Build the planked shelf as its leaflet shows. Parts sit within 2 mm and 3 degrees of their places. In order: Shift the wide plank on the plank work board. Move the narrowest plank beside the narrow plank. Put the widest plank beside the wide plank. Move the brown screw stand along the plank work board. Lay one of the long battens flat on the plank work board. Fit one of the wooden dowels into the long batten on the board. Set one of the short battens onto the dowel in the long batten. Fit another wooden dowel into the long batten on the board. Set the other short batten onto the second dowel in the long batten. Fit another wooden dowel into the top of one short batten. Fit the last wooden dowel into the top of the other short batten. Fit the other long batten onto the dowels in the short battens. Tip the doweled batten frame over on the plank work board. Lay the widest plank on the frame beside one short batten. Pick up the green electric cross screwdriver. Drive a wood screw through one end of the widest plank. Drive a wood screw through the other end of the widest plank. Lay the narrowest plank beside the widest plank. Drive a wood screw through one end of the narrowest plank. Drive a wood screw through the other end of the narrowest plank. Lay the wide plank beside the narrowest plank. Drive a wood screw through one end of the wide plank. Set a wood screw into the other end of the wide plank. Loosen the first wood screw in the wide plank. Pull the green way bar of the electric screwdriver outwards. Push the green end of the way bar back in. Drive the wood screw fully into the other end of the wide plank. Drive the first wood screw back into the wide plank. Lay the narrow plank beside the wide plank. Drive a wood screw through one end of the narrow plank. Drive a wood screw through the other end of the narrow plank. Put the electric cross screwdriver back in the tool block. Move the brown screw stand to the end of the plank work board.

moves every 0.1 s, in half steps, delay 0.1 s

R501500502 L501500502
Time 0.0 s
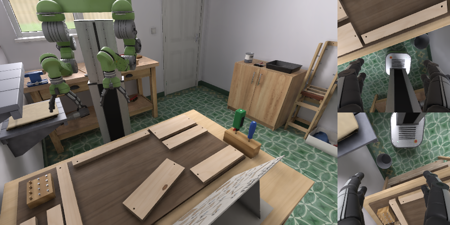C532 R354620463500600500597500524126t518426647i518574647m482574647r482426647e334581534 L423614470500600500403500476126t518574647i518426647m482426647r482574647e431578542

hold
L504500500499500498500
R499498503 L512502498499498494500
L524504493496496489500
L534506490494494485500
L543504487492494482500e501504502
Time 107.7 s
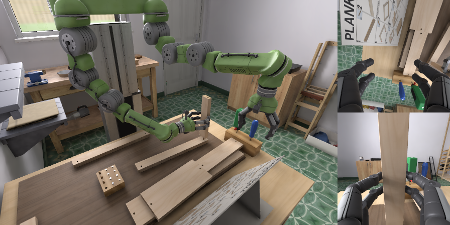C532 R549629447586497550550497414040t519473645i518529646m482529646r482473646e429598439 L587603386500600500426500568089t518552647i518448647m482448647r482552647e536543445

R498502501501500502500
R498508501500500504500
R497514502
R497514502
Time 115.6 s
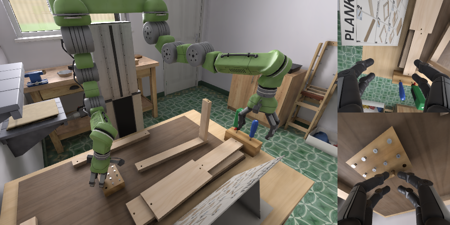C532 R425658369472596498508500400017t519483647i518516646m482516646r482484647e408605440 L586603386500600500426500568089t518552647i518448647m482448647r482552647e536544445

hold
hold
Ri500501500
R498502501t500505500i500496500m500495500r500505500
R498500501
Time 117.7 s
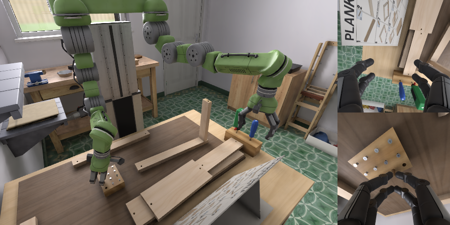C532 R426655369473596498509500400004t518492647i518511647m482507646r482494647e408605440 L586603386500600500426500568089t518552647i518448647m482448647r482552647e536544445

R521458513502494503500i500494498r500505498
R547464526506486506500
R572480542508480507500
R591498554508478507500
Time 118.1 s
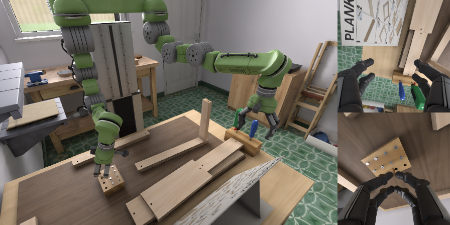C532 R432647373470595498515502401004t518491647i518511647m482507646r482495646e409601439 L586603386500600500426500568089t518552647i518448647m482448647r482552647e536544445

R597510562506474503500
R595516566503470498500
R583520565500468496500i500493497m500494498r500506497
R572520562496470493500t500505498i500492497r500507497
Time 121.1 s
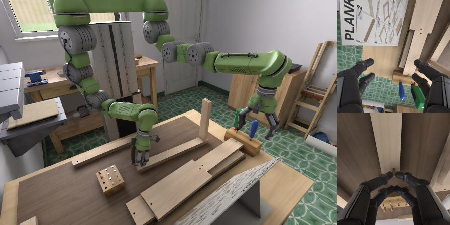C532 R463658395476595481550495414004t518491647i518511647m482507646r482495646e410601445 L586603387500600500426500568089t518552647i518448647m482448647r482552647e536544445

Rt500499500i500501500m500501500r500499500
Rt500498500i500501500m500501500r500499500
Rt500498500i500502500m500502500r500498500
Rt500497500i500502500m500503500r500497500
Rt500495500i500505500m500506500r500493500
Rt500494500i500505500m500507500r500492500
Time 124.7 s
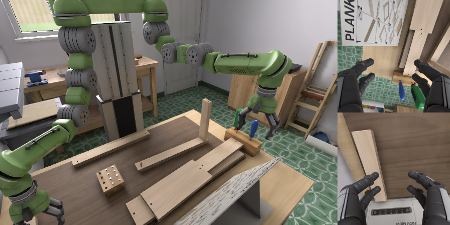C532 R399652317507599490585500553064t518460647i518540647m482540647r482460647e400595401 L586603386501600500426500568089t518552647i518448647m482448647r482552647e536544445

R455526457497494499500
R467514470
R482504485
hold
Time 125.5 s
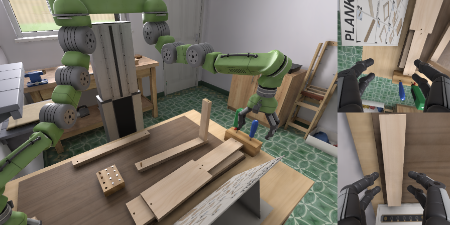C532 R388659307508599489581500558064t518460647i518540647m482540647r482460647e394588390 L586603386501600500426500568089t518552647i518448647m482448647r482552647e536544446

R502498503
R504498502
hold
hold
hold
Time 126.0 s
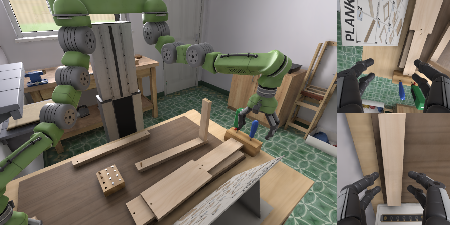C532 R388659307508599489582500558064t518460647i518540647m482540647r482460647e395588390 L586603386501600500426500568089t518552647i518448647m482448647r482552647e536544445

R499514503
R498532504500502500500
R498540504
R499534503
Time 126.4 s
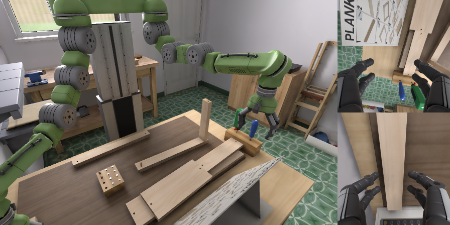C532 R388664307508599489582500557064t518460647i518540647m482540647r482460647e394587390 L586603386501600500426500568089t518552647i518448647m482448647r482552647e536544445

R501518502
hold
hold
hold
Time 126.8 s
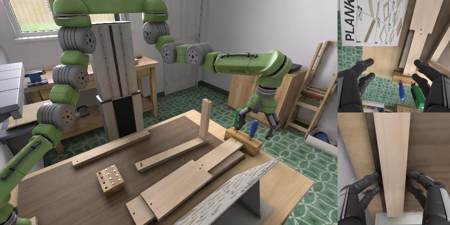C532 R388667307508599489582500557064t518460647i518540647m482540647r482460647e394586388 L586603386501600500426500568089t518552647i518448647m482448647r482552647e536544445

hold
Rt500503500i500497500m500497500r500503500
Rt500505500i500495500m500495500r500505500
Rt500505500m500495500
Rt500505500i500495500m500495500r500505500
Rt500505500i500495500m500495500r500505500
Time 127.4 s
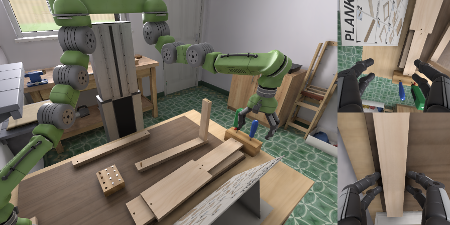C532 R388667307508599489582500557057t518464647i518537647m482536647r482464647e394587388 L586603386501600500426500568089t518552647i518448647m482448647r482552647e536544445

Rt500505500i500495500m500495500r500505500
Rt500505500i500495500m500495500r500506500
Rt500505500i500495500m500494500r500506500
Rt500499500i500495500m500499500r500501500
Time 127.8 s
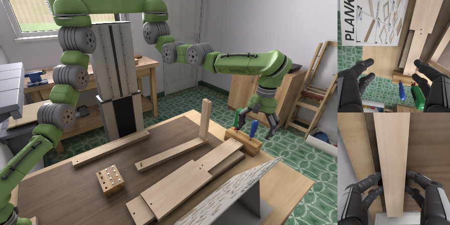C532 R388667307508599489582500557048t518470647i518533647m482531647r482469647e394587388 L586603386501600500426500568089t518552647i518448647m482448647r482552647e536544445

Rt500501499i500499499m500498499r500502499
Rt500519494i500475492m500474491r500526491
Rt500536484i500454478m500453476r500548475
Rt500545475i500442462m500441460r500558459
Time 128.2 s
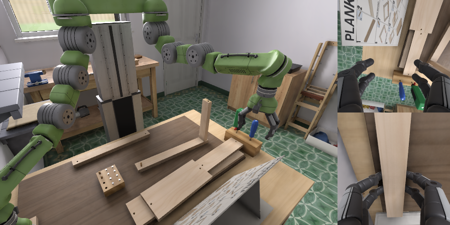C532 R388668307508599489582500557042t518472646i518530646m482530646r482472646e394587388 L586603386501600500426500568089t518552647i518448647m482448647r482552647e536544445

Rt500543476r500557461
hold
hold
hold
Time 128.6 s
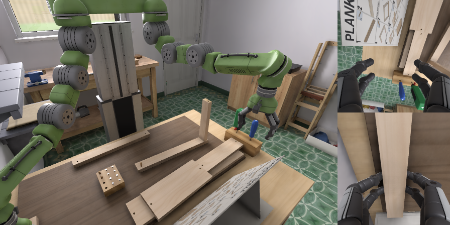C532 R388668307508599489582500557041t518474645i518530646m482530646r482473646e394587388 L586603386501600500426500568089t518552647i518448647m482448647r482552647e536544445

hold
R500496504
hold
hold
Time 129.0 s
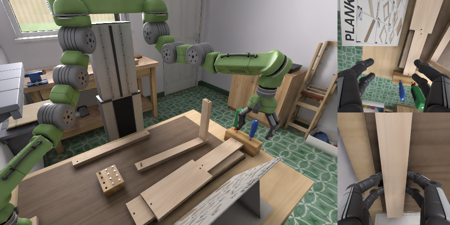C532 R388668307508599489582500557041t518474645i518530646m482530646r482473646e394587388 L586603386501600500426500568089t518552647i518448647m482448647r482552647e536544445

hold
hold
hold
hold
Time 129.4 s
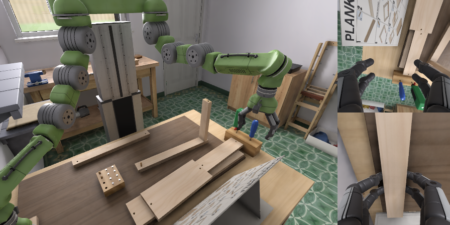C532 R388668307508599489582500557041t518474645i518530646m482530646r482473646e394587389 L586603386501600500426500568089t518552647i518448647m482448647r482552647e536544445

hold
R499480503
R499464503
R499456503
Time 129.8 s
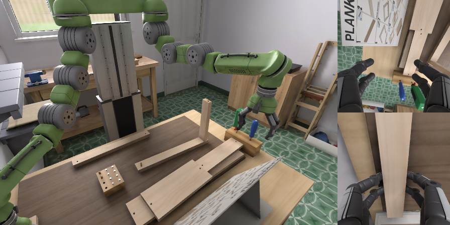C532 R388666307508599489582500557041t518474645i518530646m482530646r482473646e394587389 L586603386501600500426500568089t518552647i518448647m482448647r482552647e536544445

R501462506
R502474503
hold
hold
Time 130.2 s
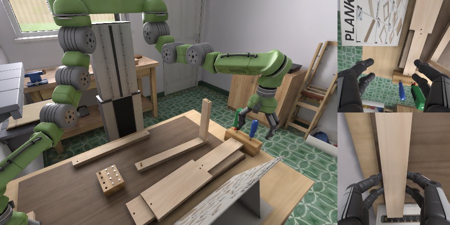C532 R388660307508599489582500557041t518474645i518530646m482530646r482473646e395588390 L586603386501600500426500568089t518552647i518448647m482448647r482552647e536544445

R499498503
hold
hold
B499503500
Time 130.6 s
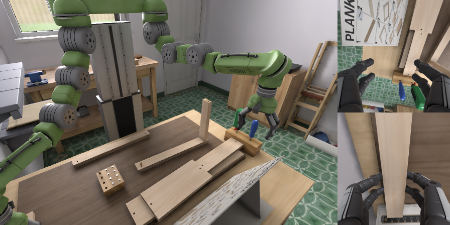C532 R388660307508599489582500557041t518474645i518530646m482530646r482473646e394588390 L586603386501600500426500568089t518552647i518448647m482448647r482552647e536544445

B496513499
B492527499
B488541499
B485552499
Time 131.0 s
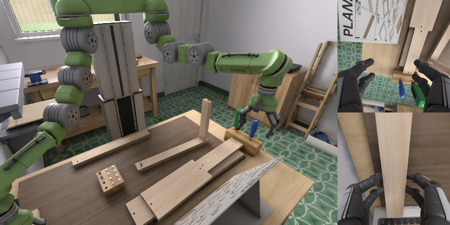C532 R391661312508599489582499557041t518474645i518530646m482530646r482473646e397588395 L589603390501600501427500568089t518552647i518448647m482448647r482552647e539544449

B483560499
B483562498
B483560498
B484554498
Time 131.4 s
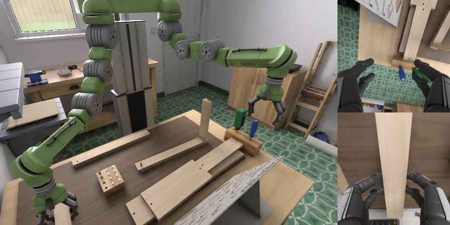C532 R408659333508599488582500557041t518474645i518530646m482530646r482473646e412588414 L607603412500600500427500568089t518552647i518448647m482448647r482552647e554545468

B487544499
B491532499
B495518500
hold
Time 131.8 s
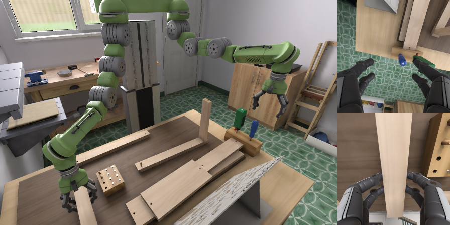C532 R418659347507599488583500556041t518474645i518530646m482530646r482473646e424588428 L617603424500600500427500568089t518552647i518448647m482448647r482552647e566544482

hold
hold
hold
hold
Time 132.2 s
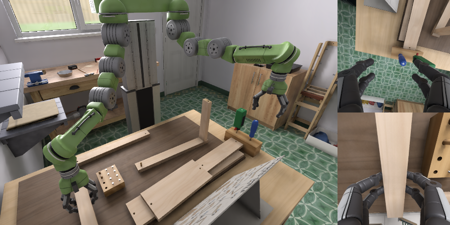C532 R417660346508599489583500556041t518474645i518530646m482530646r482473646e425588430 L616603423501600500427500568089t518552647i518448647m482448647r482552647e566544484

hold
hold
hold
hold
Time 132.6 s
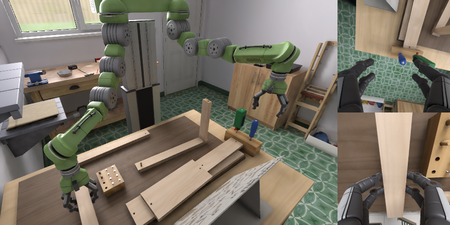C532 R418660347508599489583500557041t518474645i518530646m482530646r482473646e425588430 L617603425500600500427500568089t518552647i518448647m482448647r482552647e567544484

hold
R515484514497494506500
R535466529493486516500
R553442541491474533500
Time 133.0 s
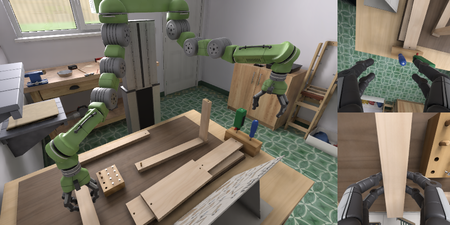C532 R419658348505599488581503559041t518474645i518530646m482530646r482473646e426589431 L616603424501600500427500568089t518552647i518448647m482448647r482552647e567544484

R562424545489468545500
R563420547494464554500
R557428548499462558500
R552438551504462560500
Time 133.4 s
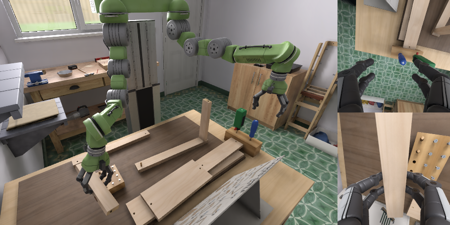C532 R430644356477595480560530574041t518474645i518530646m482530646r482474646e437597444 L617603424500600500427500568089t518552647i518448647m482448647r482552647e567544484

R550448559508462558500
R548456567510462559500
R549464573513460559500
R553470578516462560500
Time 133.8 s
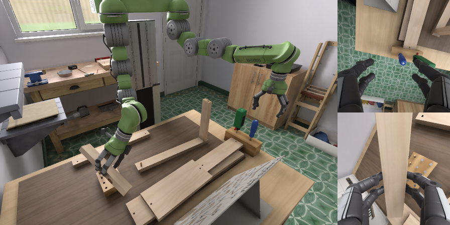C532 R439634368447581474523543587041t518474645i518530646m482530646r482474646e446601454 L617603424500600500427500568089t518552647i518448647m482448647r482552647e567544484

R558472577516462560500
R563474574516464560500
R565476569518466559500
R564476560518468559500
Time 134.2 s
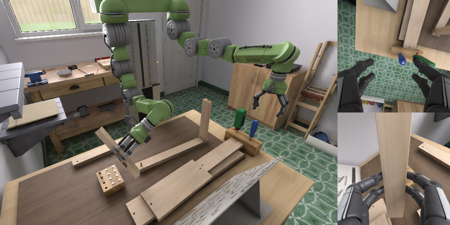C532 R451628383426557464482535592041t518474645i518530646m482530646r482474646e451604465 L617603424500600500427500568089t518552647i518448647m482448647r482552647e567544484

R564478551515472558500
R559482540512478553500
R552486530511482547500
R540494521509488541500
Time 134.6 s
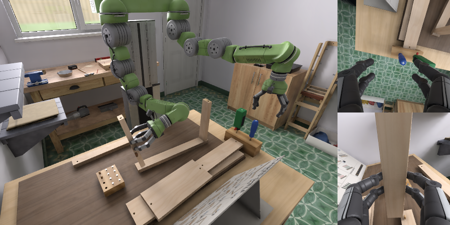C532 R464623392416530454456513589041t518474645i518530646m482530646r482474646e455605470 L617603424500600500427500568089t518552647i518448647m482448647r482552647e567544484

R527502515507492533500
R514516508504496523500
R505524504500498512500
R499520503
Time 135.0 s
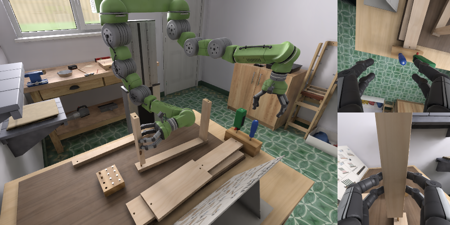C532 R469624394414514451450499587041t518474645i518530646m482530646r482474646e460604470 L617603424500600500427500568089t518552647i518448647m482448647r482552647e567544484

R498506501500500500500
hold
hold
hold
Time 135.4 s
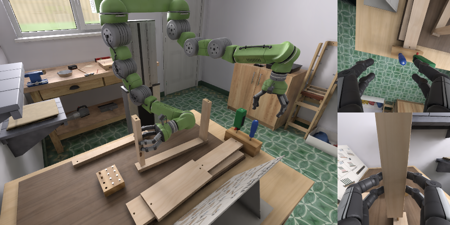C532 R469626394414513451450499587041t518474645i518530646m482530646r482474646e461604470 L617603424500600500427500568089t518552647i518448647m482448647r482552647e567544484

hold
R498500501
R497502499
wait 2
R498498504
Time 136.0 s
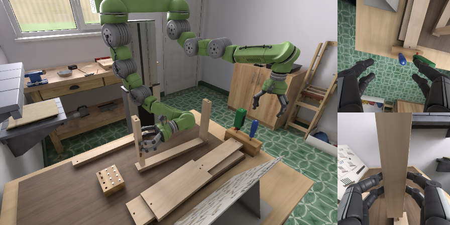C532 R469626394414514451450499587041t518474645i518530646m482530646r482474646e461604469 L617603424500600500427500568089t518552647i518448647m482448647r482552647e567544484

R498500504
R498508504
R499520505498502501500
R497528506
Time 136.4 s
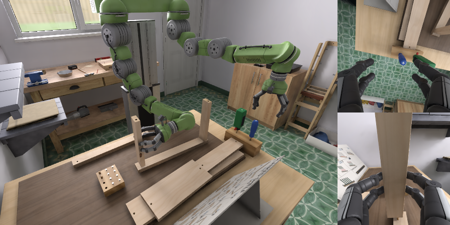C532 R469628394414514451450499587041t518474645i518530646m482530646r482474646e461604469 L617603424500600500427500568089t518552647i518448647m482448647r482552647e567544484

R496532505
R493536504
R490540503
R489536501
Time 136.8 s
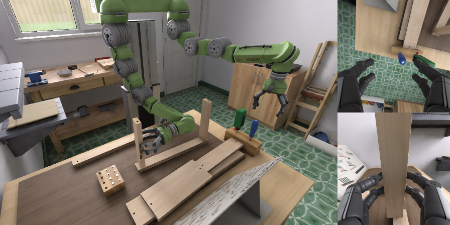C532 R469631395413511451451501587041t519474645i518530646m482530646r482473646e462604469 L617603425500600500427500568089t518552647i518448647m482448647r482552647e567544484

hold
hold
hold
R492516502503500498500
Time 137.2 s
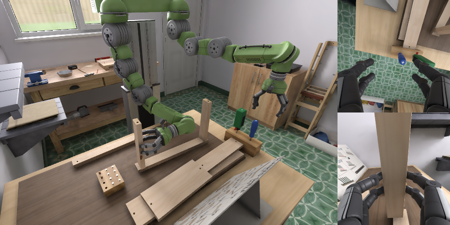C532 R469632395413511451451501587041t519474645i518530646m482530646r482474646e462604468 L617603425500600500427501568089t518552647i518448647m482448647r482552647e567544484

R493506504502500499500
R493498508
R491490512
R488490519
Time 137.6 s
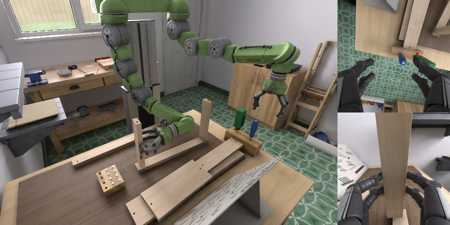C532 R469631396414511451451500587041t518474645i518530646m482530646r482473646e462604469 L617603424500600500427500568089t518552647i518448647m482448647r482552647e567544484

R486490520502500499500
R488496516
hold
hold
